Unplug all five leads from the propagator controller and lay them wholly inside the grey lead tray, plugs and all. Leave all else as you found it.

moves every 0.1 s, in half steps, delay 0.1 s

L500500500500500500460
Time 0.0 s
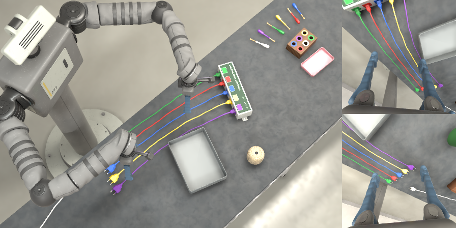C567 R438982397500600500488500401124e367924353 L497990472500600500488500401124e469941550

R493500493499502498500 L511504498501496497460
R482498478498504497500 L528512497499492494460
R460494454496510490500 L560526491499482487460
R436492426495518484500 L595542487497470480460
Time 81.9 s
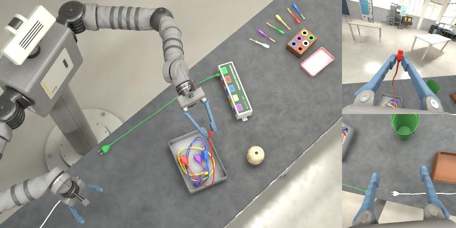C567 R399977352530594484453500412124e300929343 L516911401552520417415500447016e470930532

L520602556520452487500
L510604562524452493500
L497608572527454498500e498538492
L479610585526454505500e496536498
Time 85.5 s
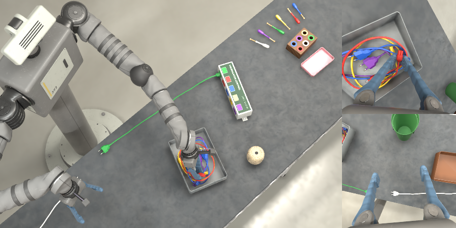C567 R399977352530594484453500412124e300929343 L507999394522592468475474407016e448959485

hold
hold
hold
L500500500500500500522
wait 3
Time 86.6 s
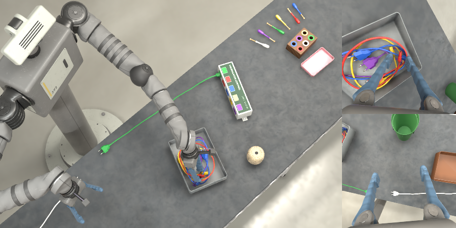C567 R399977352530594484453500412124e300929343 L507999394522592468474474407038e448959485

L496458509
L493422516500498500500
L495396526
L500392549501494502500
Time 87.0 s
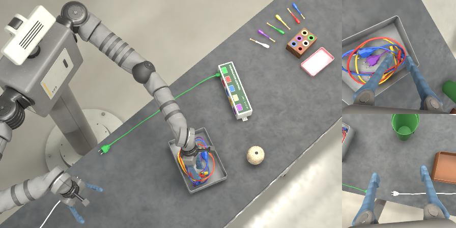C567 R399977352530594484453500412124e300929343 L507999397523592468475473407038e452958490

L507410577505490504500
L515446617509484506500
L521476646510480508500
L526498669512478509500
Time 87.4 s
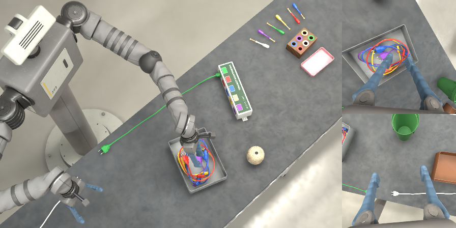C567 R399977352530594484453500412124e300929343 L508999411523593472482476405038e459959504

L527508678513478511500
L526510681513476511500
L526512681513476511500
L525512684513476511500
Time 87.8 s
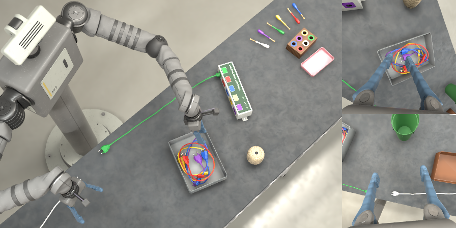C567 R399977352530594484453500412124e300929343 L512999438522595480495481402038e464962525

L525512684513476511500
L525512684513476511500
L524512682513476511500
L526510681513476511500
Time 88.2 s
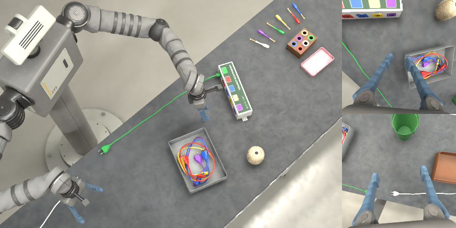C567 R399977352530594484453500412124e300929343 L516999467520597489508487401038e465962546

L526510681513476511500
L526510681513476511500
L524512677512476512500
L527520664511478510500
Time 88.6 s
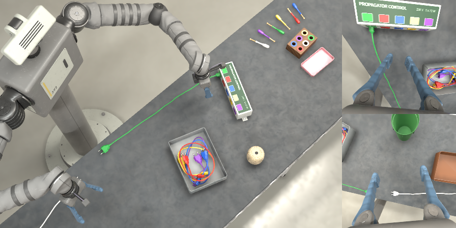C567 R399977352530594484453500412124e300929343 L520999495516599498521494403038e463959564

L530532641510482508500
L533552604508486505500
L534566571
L531564540
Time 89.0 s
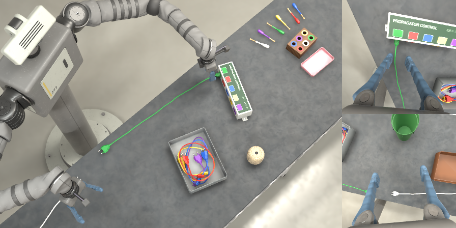C567 R399977352530594484453500412124e300929343 L525999514512599503530499405038e460959572

L522552521
L514532508
hold
hold
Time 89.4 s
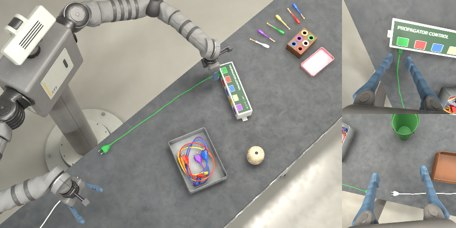C567 R399977352530594484453500412124e300929343 L528999516512599503530500405038e459961571

hold
hold
L505510501
L512522504
L516532504
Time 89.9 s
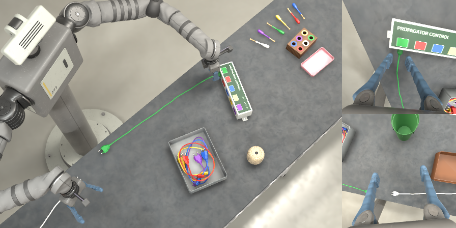C567 R399977352530594484453500412124e300929343 L528999516512599503530500405038e459962571

L518534506
L515526505
L509520504500500500470
hold
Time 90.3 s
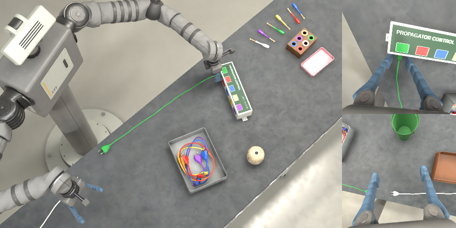C567 R399977352530594484453500412124e300929343 L531999517512599503530500405038e459963569

L503506501
hold
hold
hold
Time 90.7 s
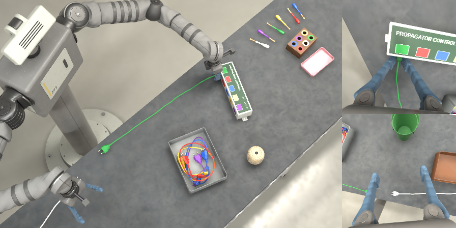C567 R399977352530594484453500412124e300929343 L531999517512599503530499405016e459964569

L500500500
L495500499
L486500497
L481500495
L474500492
L468500489
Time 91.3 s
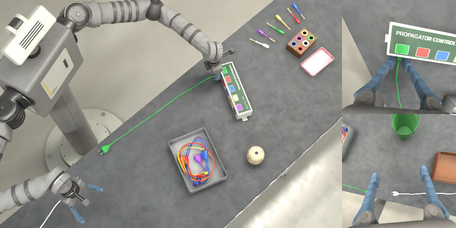C567 R400977352530594484453500412124e300929343 L531999517513599503530499405016e459964570

L462500488
L459500487
L466500490
L475500494
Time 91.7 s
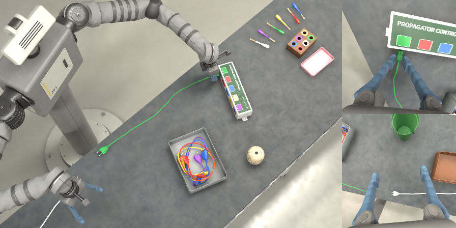C567 R399977352530594484453500412124e300929343 L526999516512599503531500405016e458964572

hold
L493500497
hold
hold
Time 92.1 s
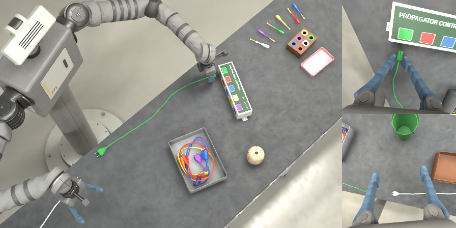C567 R399977352530594484453500412124e300929343 L523999515512599503530500405016e457964573

hold
L492490495502504499500
L482478490501508497500
L466458479500516493500
L449438470499524491500
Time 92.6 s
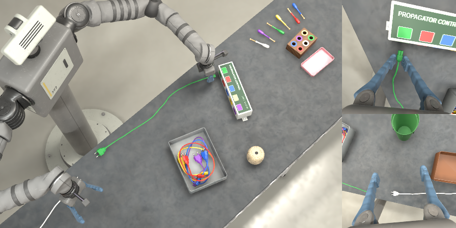C567 R399977352530594484453500412124e300929343 L522999514513599503528500404016e457963574

L429414457497534488500
L411394446496542486500
L399378438495546484500
L394370434494550483500
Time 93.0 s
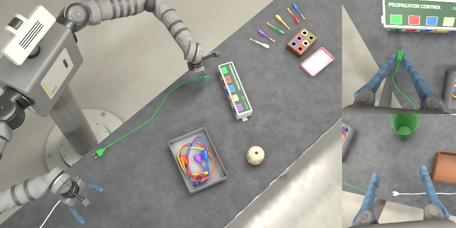C567 R399977352530594484453500412124e300929343 L511999507521598499510497401016e456958581

L390366427491550482500
L389366425490552483500e509462504
L389366422488552484500e514464492
L390366420486554485500
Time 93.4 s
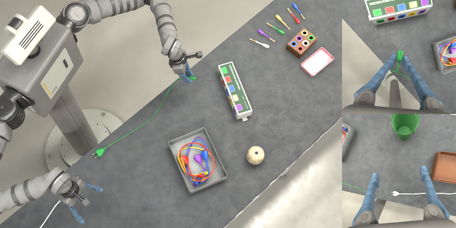C567 R399977352530594484453500412124e300929343 L494993496530595488483493402016e457952582

L391366417482554485500
L390364415480554486500
L389364413479554489500
L388364412476554491500e530460446
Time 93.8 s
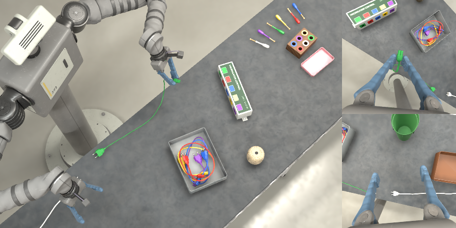C567 R399977352530594484453500412124e300929343 L477972483532590470455487412016e461945578

L388366412473554493500e529468440
L386368410470554497500e529476433
L386372405466552502500e527482425
L385376404464550506500e525492419
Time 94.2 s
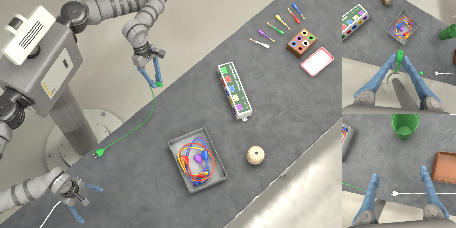C567 R399977352530594484453500412124e300929343 L460951469524583450431479431016e465940568

L384382402460548511500e523506411
L385384404456546515500e519520404
L385388408453546519500e514536400
L389388413451546523500e506548395
